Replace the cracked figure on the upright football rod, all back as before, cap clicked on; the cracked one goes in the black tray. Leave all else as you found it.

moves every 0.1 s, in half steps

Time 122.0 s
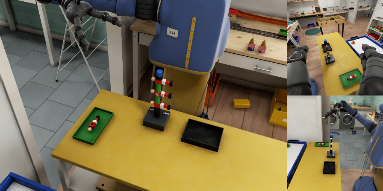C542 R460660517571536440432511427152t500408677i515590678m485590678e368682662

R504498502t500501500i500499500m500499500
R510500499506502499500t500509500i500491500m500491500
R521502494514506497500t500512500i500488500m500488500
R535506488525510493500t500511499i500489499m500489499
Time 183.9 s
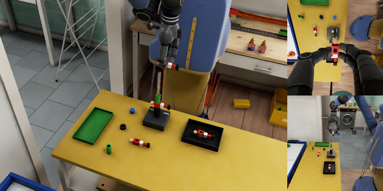C542 R525680498499600500540500592015t500480677i515518678m485518678e460582590

hold
R504498502
hold
hold
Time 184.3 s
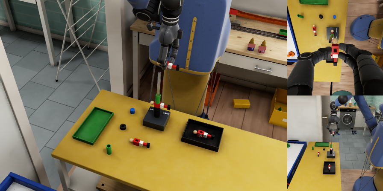C542 R525681498500600500540500592016t500480677i515518678m485519678e460583590

R493502495m500497499
R483508490502502500500t500504498
R479510488
R481508488
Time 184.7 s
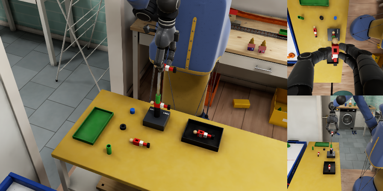C542 R522682496500600501541499591015t500480676i515518678m485519678e458584588

R491508495t500505498i500495498m500496498
R500508500t500506498m500495498
R502508502t500507498i500494498
R502508502t500508497i500494498m500495498
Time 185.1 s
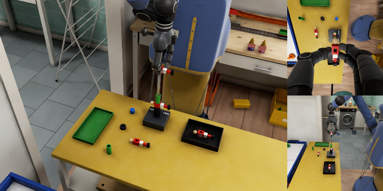C542 R520685495500600501541499591015t500481676i515518678m485518677e457585587

R502508502
R504506502
R504502502m500495499
Ri500493498m500494499
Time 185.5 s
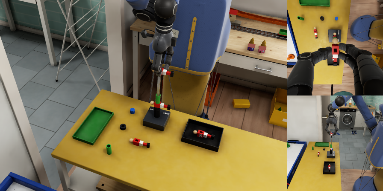C542 R520687495500600501541499591014t500481676i515518678m485518677e456586587

hold
hold
R502512500
R502528500t500507498i500494498m500495498
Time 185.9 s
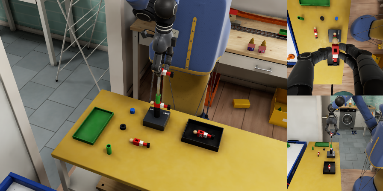C542 R520688495500600501541499591014t500481676i515518678m485518678e456586586

R502538502t500506498m500496498
R502540502i500495498e484518486
R502540502e484518486
R504538502t500506498m500496499e484518484
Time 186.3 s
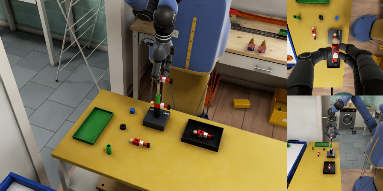C542 R520697494500600501541499591015t500481676i515518678m485518678e453590583

R502540502
R502540502
R502540502
R502538502
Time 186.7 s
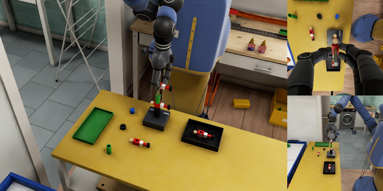C542 R520706495500600501541499591015t500481676i515518678m485518678e450594579

R502536502
R502534502t500505498i500496499m500496499
R502528502t500502500i500498500m500499500e493514489
R502518502t500499500i500501500m500501500e495508492
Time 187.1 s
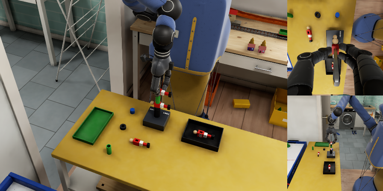C542 R520714494500600501541499591015t500481676i515519678m485518678e448598575

R502506502t500498500i500502500m500502500e497506494
R502500502t500497500i500503500m500504500e498504496
Rt500496500i500504500m500505500e498502498
Rt500495500i500505500m500505500
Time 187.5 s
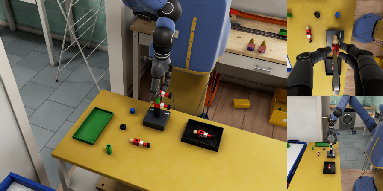C542 R520715495500600501541499591022t500477677i515522678m485522678e448598575

Rt500496500
hold
R504490502t500498500m500501500
R504474502i500501500m500501500
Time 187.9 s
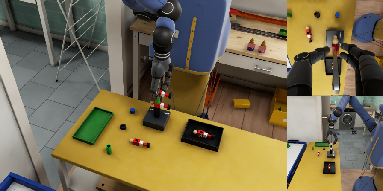C542 R520715495500600501541499591029t500473677i515525678m485525678e448598575

R504456502
R502440502
R502428502e517472528
R504424500e521468530
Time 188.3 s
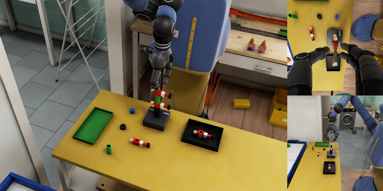C542 R520702495500600501541499591031t500472677i515526678m485526678e451593580

R504424502500500500500e523470528
R504422500e523470526
R500424500500502500500e523472526
R496426498498506500500e517476528
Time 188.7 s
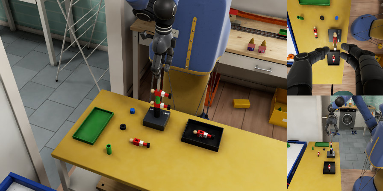C542 R520686494501600501541499591031t500472677i515526678m485526678e456586587

R485436493494508499500e505484528
R471454487494508499500
R452480479494512499500
R437508470490516497500
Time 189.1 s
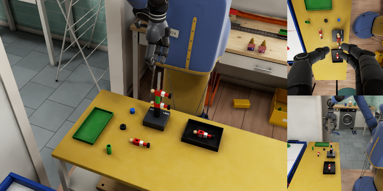C542 R513676491502600496548502588031t500472677i515526678m485526678e454584593

R426530465487518495500
R424548466485522493500
R428558465483526492500
R430564465481526490500e408560507
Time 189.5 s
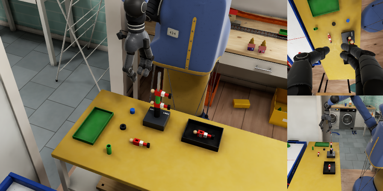C542 R496686483506599485563508578031t500472677i515526678m485526678e436594593

R436566466481526490500
R440570466481528488500
R442576464480528486500
R444578464482526486500e420576506
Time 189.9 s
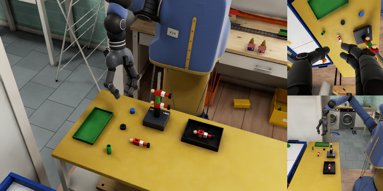C542 R482702474511595471578510562031t500472677i515526678m485526678e417608595

R448580465482526486500e430574505
R454582466482524486500e434578503
R458586466484524486500e436584501
R464586463486522485500e445582496
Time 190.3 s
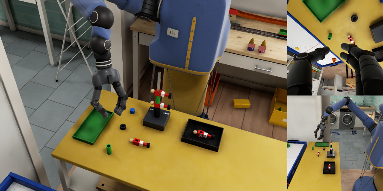C542 R470720466514590458589507545031t500472677i515526678m485526678e404624595

R472588463486518485500e455580491
R482580466489514489500e464570486
R491570471491510491500e474560483
R502548478493508495500
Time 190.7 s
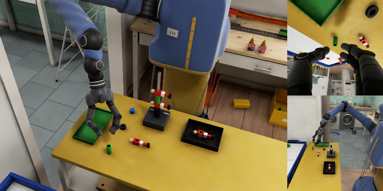C542 R465738457517585450594501534031t500472677i515526678m485526678e397638592

R505530487496504496500
R506510495
hold
hold
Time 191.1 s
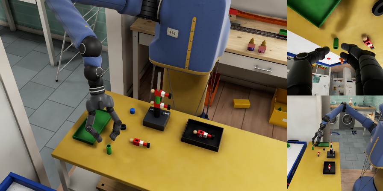C542 R465743456517584449595500532031t500472677i515526678m485526678e396641590

hold
hold
R507512493t500501500
R511526485
R510536481
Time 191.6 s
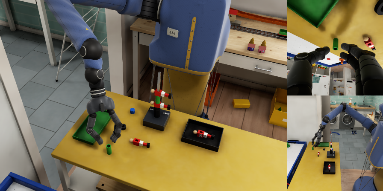C542 R466746454517584449595500532030t500473677i515526678m485526678e397643588

R510540481
R509532487e506518477
R505520491
R504506496
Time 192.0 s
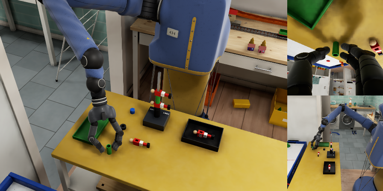C542 R467753450517584449595500532030t500473677i515526678m485526678e398646583

hold
hold
Rt500505500i500494500m500495500
hold
Rt500505500i500494500m500495500
